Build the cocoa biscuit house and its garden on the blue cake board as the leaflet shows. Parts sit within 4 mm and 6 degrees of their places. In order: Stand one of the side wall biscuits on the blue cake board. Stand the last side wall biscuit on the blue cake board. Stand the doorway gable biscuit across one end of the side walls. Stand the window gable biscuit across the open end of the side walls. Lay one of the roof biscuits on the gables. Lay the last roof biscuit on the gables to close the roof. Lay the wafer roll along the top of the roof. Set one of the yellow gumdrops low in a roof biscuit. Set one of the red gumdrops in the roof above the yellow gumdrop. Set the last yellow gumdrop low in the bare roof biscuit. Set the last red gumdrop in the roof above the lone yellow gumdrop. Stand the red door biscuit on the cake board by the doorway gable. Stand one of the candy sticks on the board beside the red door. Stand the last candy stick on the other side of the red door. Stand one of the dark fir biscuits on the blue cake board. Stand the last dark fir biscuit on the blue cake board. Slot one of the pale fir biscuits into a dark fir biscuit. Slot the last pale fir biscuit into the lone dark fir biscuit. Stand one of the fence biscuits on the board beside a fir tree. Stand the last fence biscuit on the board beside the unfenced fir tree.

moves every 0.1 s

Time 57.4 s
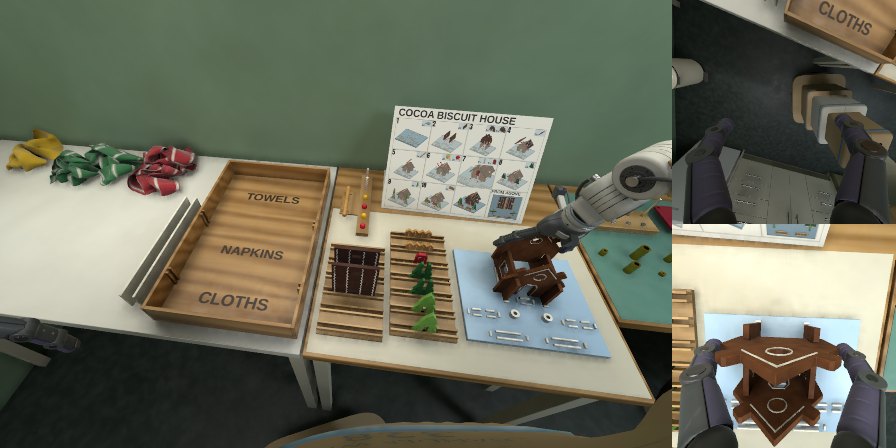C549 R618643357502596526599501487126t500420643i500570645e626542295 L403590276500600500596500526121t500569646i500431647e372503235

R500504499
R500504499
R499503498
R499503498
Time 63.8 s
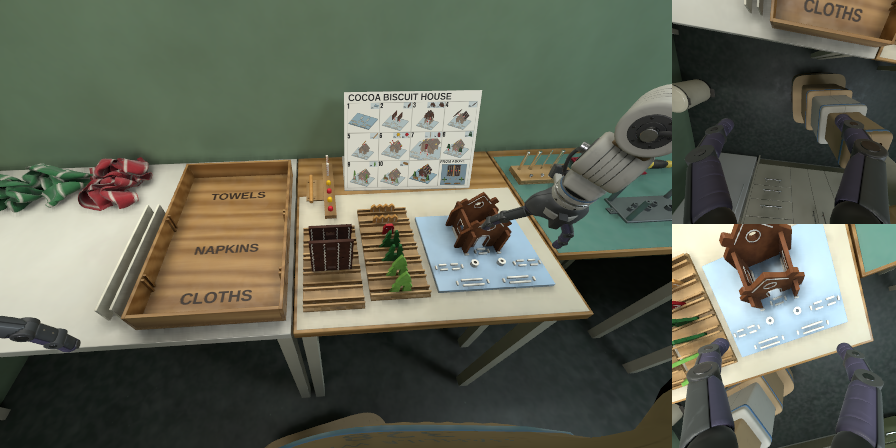C549 R596623350502597522595505469126t500428646i500570646e627536294 L403590276500600500596500526121t500569646i500431647e372503235

R439494494502497500500t500499499i500497501
R438493493503494500500t500496500i500491503
R438493492504492499500t500501500i500497500e468492531
R436493492506491499500t500505502i500497501e461491533
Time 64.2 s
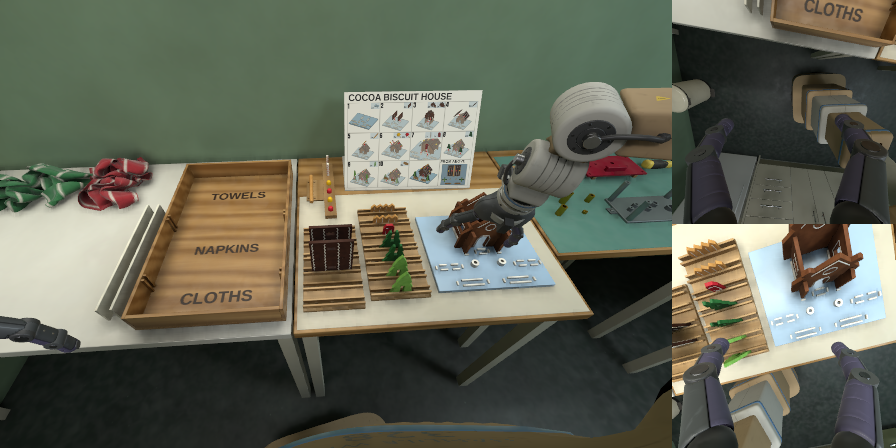C549 R571621347502596528597505478121t500428646i500566648e616534306 L403590276500600500596500526121t500569646i500431647e372503235

R436493493506491499500t500511503i500491502e454491533
R436495493506491499500t500502501i500498500
R437496495506492499500t500505501i500492501e440491528
R437497495506492499500t500496498i500507497e435489523
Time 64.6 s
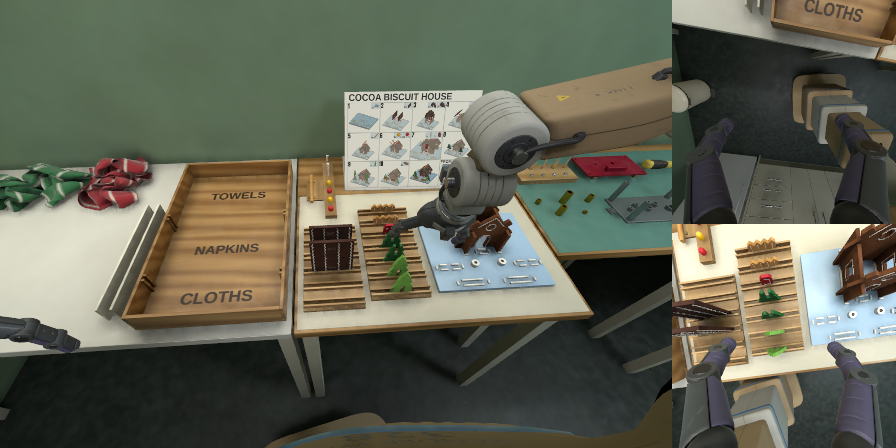C549 R544619345500593536599504490108t500435648i500560649e594530319 L403590276500600500596500526121t500569646i500431647e372503235

R438498496506491498500i500508498e432494517
R437501497507491498500e429494510
R438504499506492498500e430498503
R440507501506493498500e437507498
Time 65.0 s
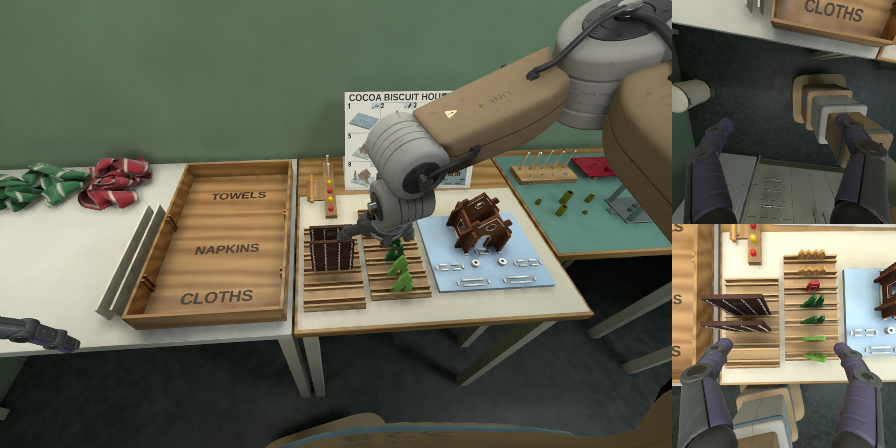C549 R517620345498590544600501503121t500431646i500568647e564527323 L403590276500600500596500526121t500569646i500431647e372503235

R445513503504495499500e445514494
R451518505502497500500e453520492
R467519505501498500500
R483516505
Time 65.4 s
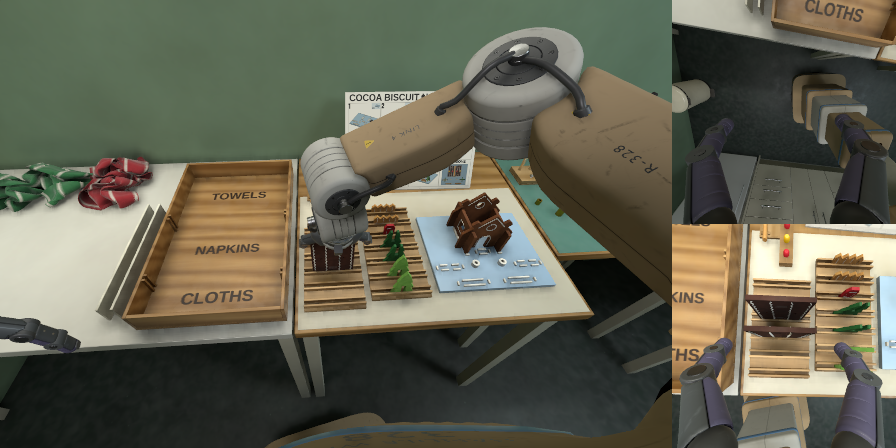C549 R499628347498588547600499506122t500430646i500569647e545534320 L403590276500600500596500526121t500569646i500431647e373503235

R495510503e496514500
hold
hold
hold
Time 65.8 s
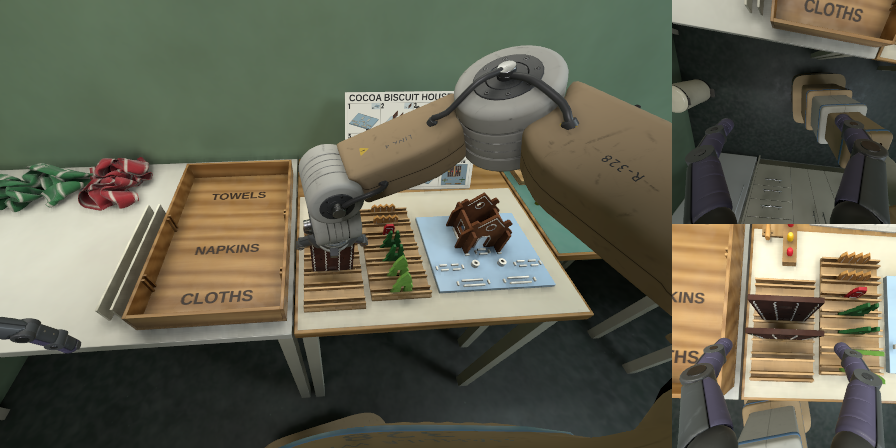C549 R498630348497588547600499507122t500430646i500569647e544538320 L403590276500600500596500526121t500569646i500431647e372503235

R501499499
hold
R502504500
R503512503500500501500
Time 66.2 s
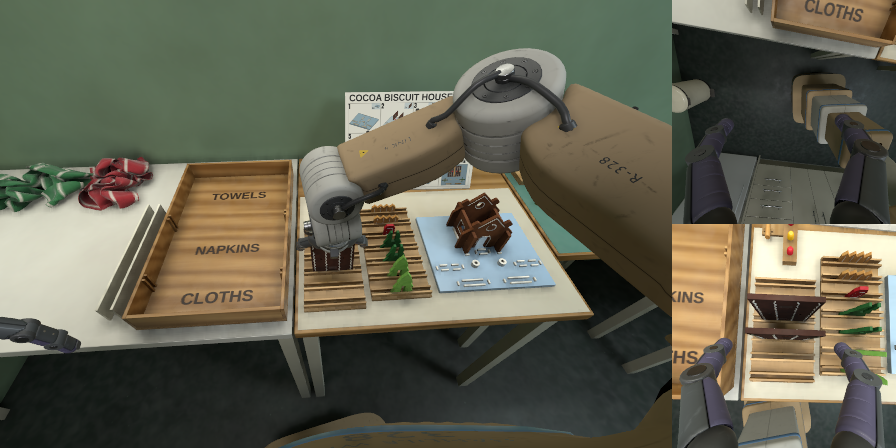C549 R498632348497588547600499507122t500430646i500569647e544538320 L403591276500600500596500526121t500569646i500431647e373503235

R503521506
R502530508
R501531507
R501526505
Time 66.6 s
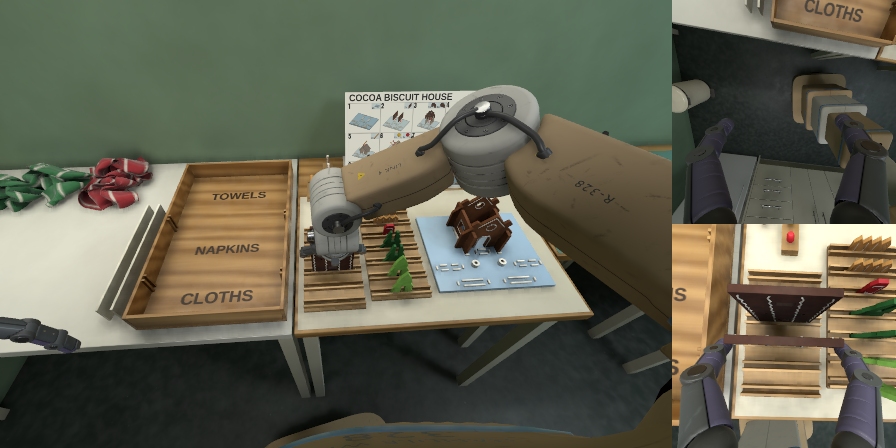C549 R499642351497588547600500507122t500431646i500569647e543546319 L403590276500600500596500526121t500569646i500431647e372503235

R501518504
R501513503
R501508501
hold
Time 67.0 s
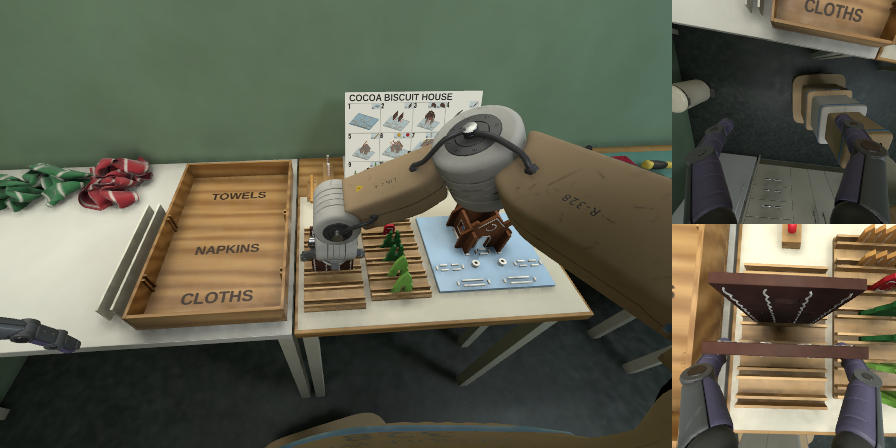C549 R498649353497588547600500507122t500431646i500569647e542551318 L403590276500600500596500526121t500569646i500431647e373503235

hold
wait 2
R502499499
R503499499
R504499499
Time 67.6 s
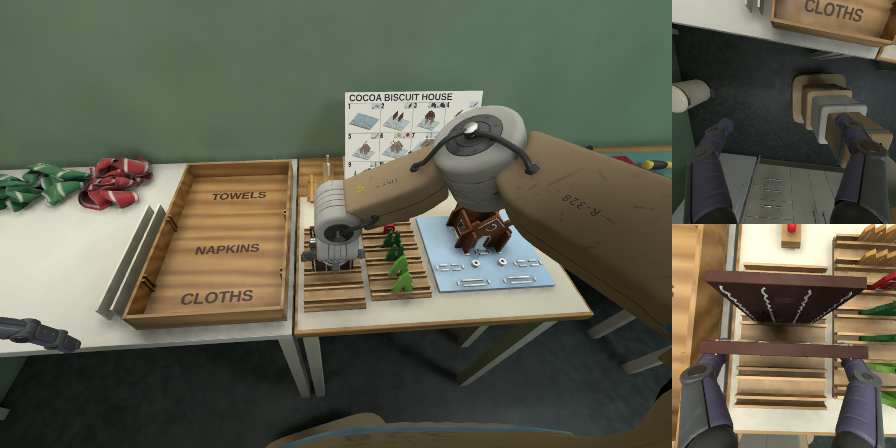C549 R499649353497588547600500507122t500431646i500569647e542551318 L403591276500600500596500526121t500569646i500431647e373503235

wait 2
R501499499
Rt500504500i500497500
Rt500514500i500489500
Ri500489500
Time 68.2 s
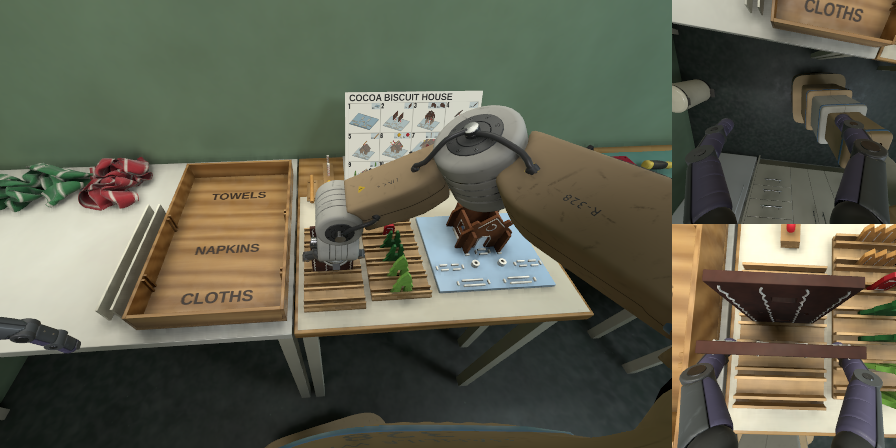C549 R499649353497588547600500507105t500440646i500561647e543551318 L403591276500600500596500526121t500569646i500431647e373503235

Ri500490500
Rt500495501i500499501
Rt500502502i500489502
Rt500510502i500480502
